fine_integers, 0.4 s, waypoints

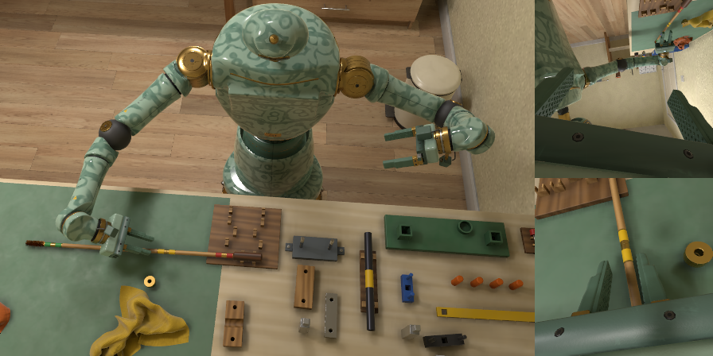R 639 -331 53, 2 80 -60, 100 -2 1, 30. L 401 318 272, 1 -91 -42, 93 -15 35, 110. Base. Camera 1042 39 1295, -46 -3 -89, -7 100 0
63876,-33096,5310,-16803,-16612,-8531,3007,40116,31826,27186,17264,11676,-7351,10985,0,0,0

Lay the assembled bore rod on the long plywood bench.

56537,-33082,15328,-19951,-15882,-12460,3007,40080,31803,27212,17268,11676,-7343,11000,-2,-3,2
